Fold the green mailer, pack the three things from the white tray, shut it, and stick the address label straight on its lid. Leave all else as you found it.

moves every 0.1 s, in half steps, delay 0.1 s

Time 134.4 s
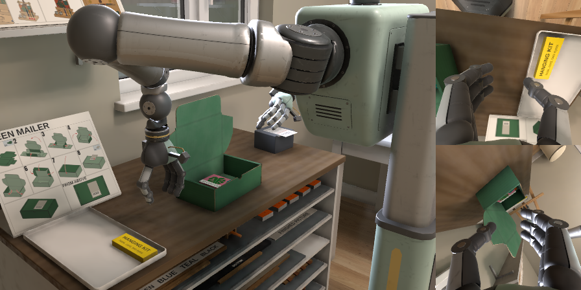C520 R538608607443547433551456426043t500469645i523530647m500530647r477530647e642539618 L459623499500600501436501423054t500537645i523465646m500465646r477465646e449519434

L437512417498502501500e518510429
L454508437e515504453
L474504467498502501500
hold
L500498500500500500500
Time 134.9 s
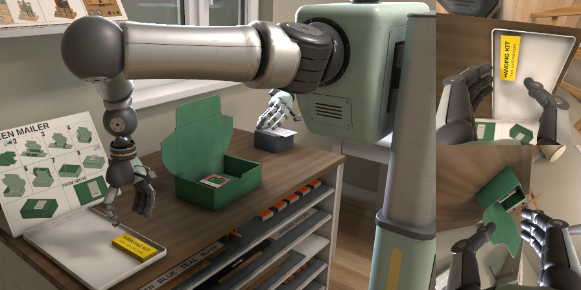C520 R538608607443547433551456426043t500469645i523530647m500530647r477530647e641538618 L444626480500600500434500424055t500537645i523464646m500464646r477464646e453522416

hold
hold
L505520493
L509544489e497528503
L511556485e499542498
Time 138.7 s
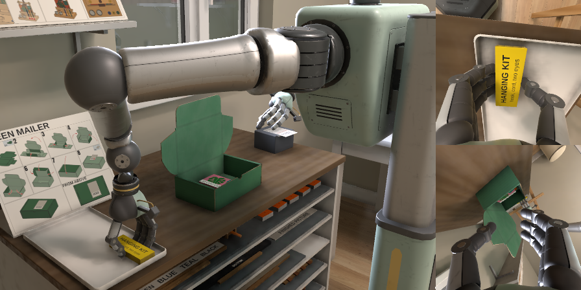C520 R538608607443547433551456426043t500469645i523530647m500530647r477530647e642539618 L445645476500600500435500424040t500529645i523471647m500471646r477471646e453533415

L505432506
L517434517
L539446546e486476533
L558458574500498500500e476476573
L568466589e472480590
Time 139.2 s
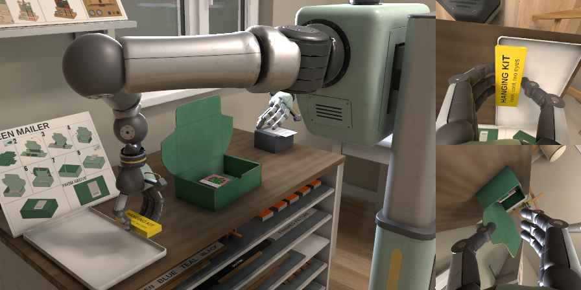C520 R538608607443547433551456426043t500469645i523530647m500530647r477530647e642539618 L451630483500600500435500424040t500529645i523471647m500471647r477471646e453528415

L575470594500498500500e476484607
L575474594500498500500e481484613
L575476594e490488621
L570480598e497490620
L568486602500498500500e507480628
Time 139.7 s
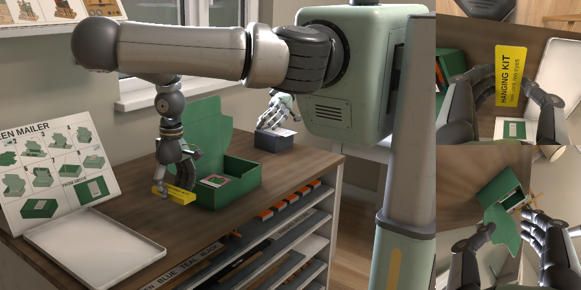C520 R538608607443547433551456426043t500469645i523530647m500530647r477530647e642539618 L471623510500600500436500423040t500529645i523471647m500471647r477471646e447523444

L561492603e521474632
L558496605e530486627
L555500608e536502619
L555504608503498500500e545512614
L554504609e551512606
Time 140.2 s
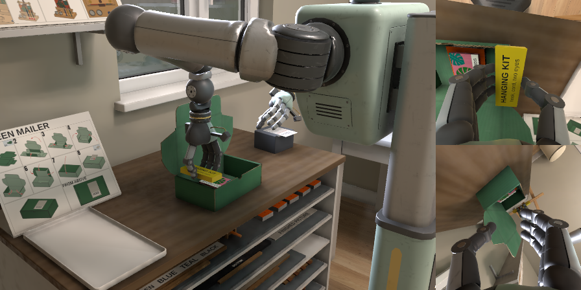C520 R538608607443547433551456426043t500469645i523530647m500530647r477530647e642538618 L487621539500600499437499422040t500529645i523471647m500471647r477471646e454519479

L553502605e559510600
L544500589
L533500566
L519498534
hold
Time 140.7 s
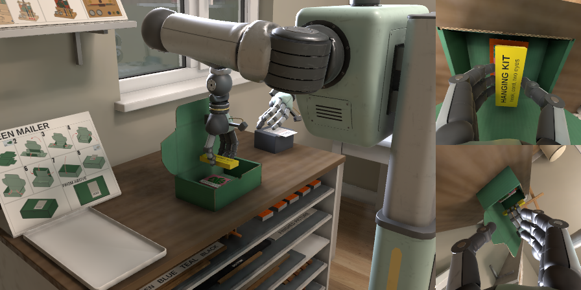C520 R538608608443547433551456426043t500469645i523530647m500530647r477530647e642539618 L499622563500600499438499422040t500529645i523471647m500471647r477471646e468522503

hold
hold
hold
hold
L499526498
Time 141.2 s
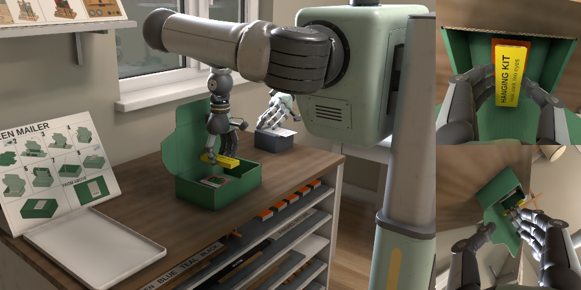C520 R538608607443547433551456426043t500469645i523530647m500530647r477530647e642539618 L499622564500600500438500422040t500529645i523471647m500471647r477471646e468522504

L496554498
L496560498
L497554500
L499542498
L502530499t500490498i500505499m500505499r500505499
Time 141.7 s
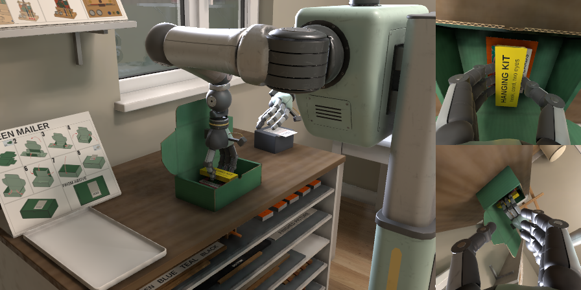C520 R538608607443547433551456426043t500469645i523530647m500530647r477530647e642539618 L498636564500600500438500422040t500529645i523471647m500471647r477471646e469530505

L500516497t500497500i500502500m500502500r500502500
Lt500501500i500499500m500499500r500499500
hold
Lt500500499i500498500m500498500r500498500
Lt500500499i500498500m500498500
Lt500502499i500496500m500496500r500496500
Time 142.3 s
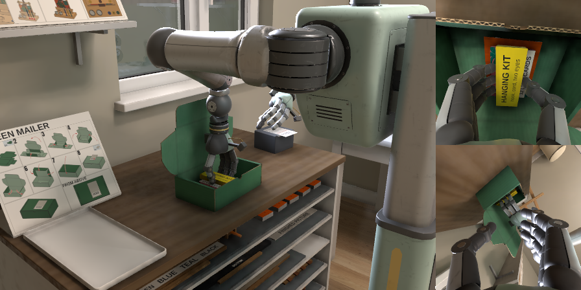C520 R538608607443547433551456426043t500469645i523530647m500530647r477530647e642539618 L498639564500600500438500422043t500532645i523471646m500471646r477471646e469533505

Lt500507500i500491500m500491500r500491500
Lt500508500i500490500m500490500r500490500
Lt500505501i500490501m500490501r500490501
Li500492501m500492501r500492501
Li500500501m500499500r500500501
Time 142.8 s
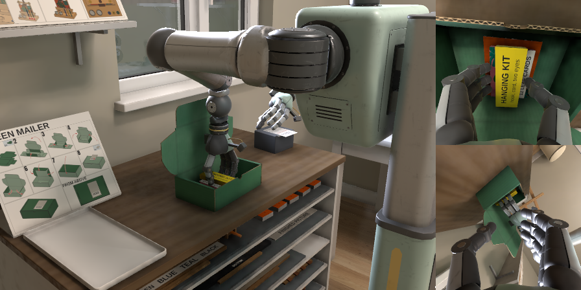C520 R538608607443547433551456426043t500469645i523530647m500530647r477530647e642539618 L498639564500600500438500422060t500538645i523461647m500461647r477461647e469533505

Li500503500m500503500r500503500
hold
hold
Lt500500499
Li500501500m500501500r500501500
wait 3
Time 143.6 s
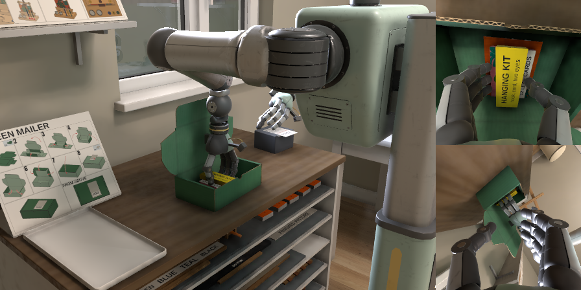C520 R538608607443547433551456426043t500469645i523530647m500530647r477530647e642539618 L498639564500600500438500422058t500538644i523463647m500463647r477462647e470533506

L499498496
hold
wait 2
R479502515508510512500t500497500i500503500m500503500r500503500 L502468496e498474501
R457504536514522525500t500495500i500505500m500505500r500505500 L502434493
R445506550519532534500i500504500r500504500 L499414490503502500500
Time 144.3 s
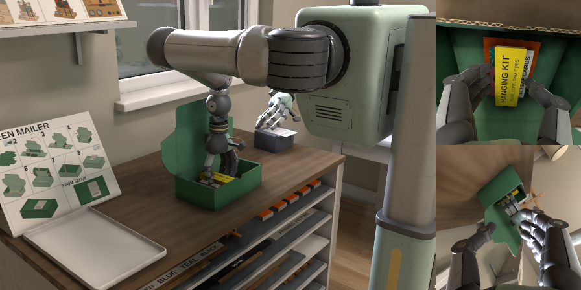C520 R536608609440547435550459424044t500468645i523530647m500530647r477530647e642539618 L498636564500600500438500422058t500538644i523463647m500463647r477463647e469531505

R436506557521536540500 L493412480507508499500t500499501i500502500m500502500r500502500
R430506560521538543500 L472430455520522496500t500498501i500501500m500501500r500501500
R430508560522538542500 L453454430535534494500t500494499i500503499m500503499r500503499
R439506549520534536500 L441476416542540493500t500499500i500501500m500501500r500501500e418494320
R451504539515528530500 L442488413543542492500t500495500i500503500m500503500r500503500e440500307
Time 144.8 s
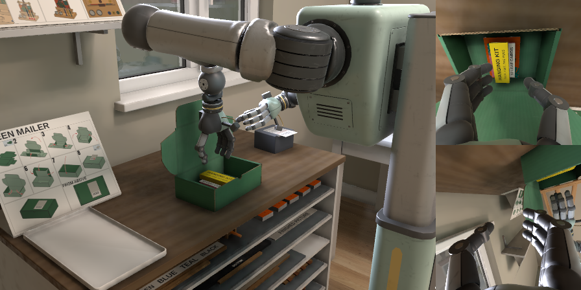C520 R518610625411529466533489406052t500464645i523534647m500534647r477534647e642547616 L493617555503599515427512433055t500537645i523464647m500464647r477464647e456519485

R474502525508518519500 L444492416542542493500t500501500i500501500m500501500r500501500
R492500509 L445492420542542493500t500501500
R501498502501504502500 L441494421546542495500
L434494425548540498500
R500498497 L424494441552532506500
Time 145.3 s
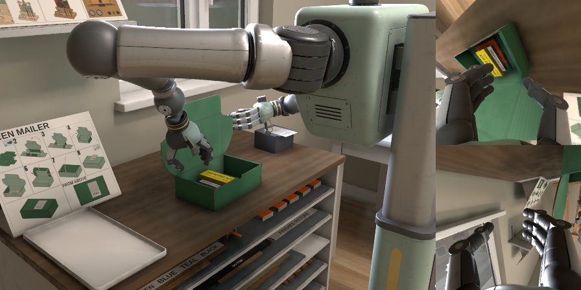C520 R511611632404518480520500402052t500464645i523534647m500534647r477534647e639553616 L477614535520585549410536476052t500536645i523466646m500466646r477466647e449526430

L416496464557520514500
L413498487556506523500
L416500509556496529500e520526465
L417500523556488529500e505530496
L418500530556482529500e495540515
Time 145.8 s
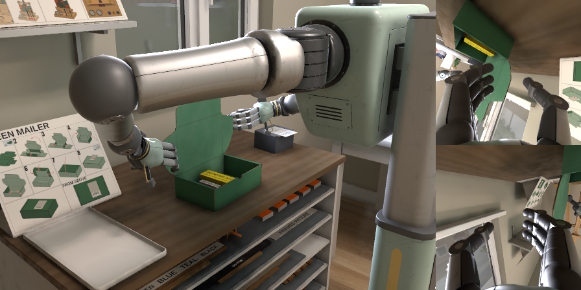C520 R511610631404518480520500402052t500464645i523534647m500534647r477534647e639553616 L455613528518555582403524506052t500536645i523466646m500466646r477466646e459535404

L425500530550482528500e487548534
L437500528545484525500
L462498520529490515500
L489498509512496505500
hold
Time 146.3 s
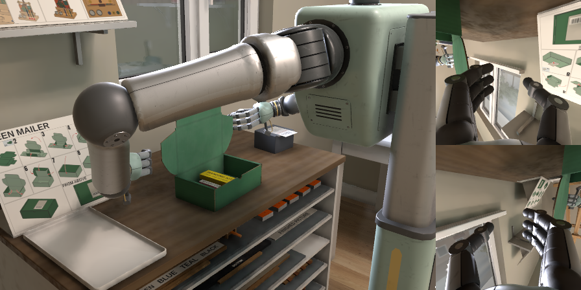C520 R511611632404518480520500402052t500464645i523534647m500534647r477534647e639553616 L435612534498519598400500498052t500536645i523466646m500466646r477466646e457546411

hold
hold
hold
L501500502
L503500503
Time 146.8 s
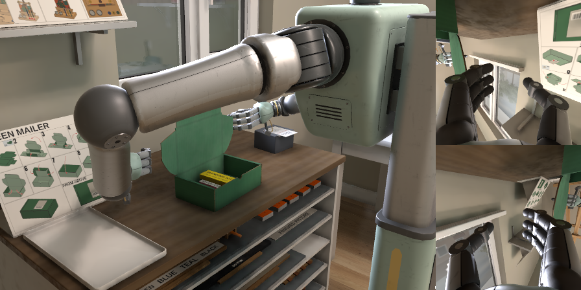C520 R511611632404518480520500402052t500464645i523534647m500534647r477534647e639553616 L436612535498517598400500498052t500536645i523466646m500466646r477466646e456547411

hold
hold
hold
R495498475 L523496509
R491496452e498498501 L542494519
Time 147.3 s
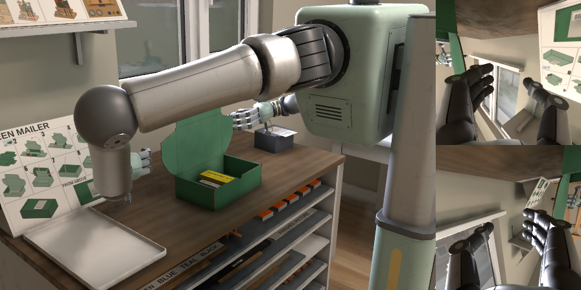C520 R511611631404518480520500402052t500464645i523534647m500534647r477534647e639553616 L436612536497517598400500497052t500536645i523466646m500466646r477466646e456547412

R494496453e498496501 L544496518
R499498464 L537498510
R504500471 L532498504
R507498471501498502500 L528498499
R511496470501496502500 L530498495500502500500
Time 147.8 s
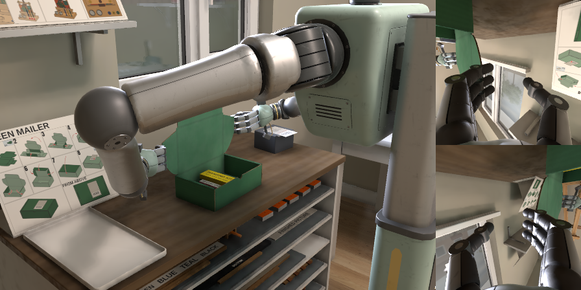C520 R510611621404518480520500402052t500464645i523534647m500534647r477532646e640553616 L446611539497517598400500497052t500536645i523466646m500466646r477469646e456548412

R511496464498492501500r500504501 L539498496500506500500r500495501
R506498455498486501500m500503500r500507501 L545498501500514500500m500497501r500492502
R501498446500480500500m500505500r500510501 L550496510500520500500m500495501r500489502
R490496445500476500500m500506500r500513502 L547498518500524500500m500493501r500486502
R485498455500474500500m500504500r500511501 L537498521500526500500m500497500r500489501
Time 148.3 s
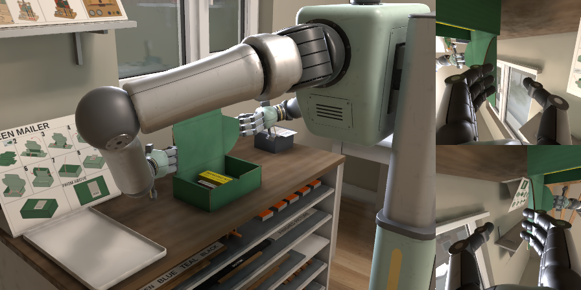C520 R513610611407517469532500405052t500464645i523534647m500534647r477531646e642552615 L456611539509517598400500509052t500536645i523466646m500466647r477468646e457547411

R481498459500468500500m500501500r500508501 L533498527500532500500m500499500e481494542
R475496455502462499500m500499500 L536496533498538501500m500501500r500494501
R468496456502458499500 L534496540498542501500
R465498459500458500500t500502500i500498500r500501500 L529496541500542500500t500498500i500502500r500499500
R467498465500462500500m500497500r500496500 L524498537500538500500t500499500i500500501r500500499
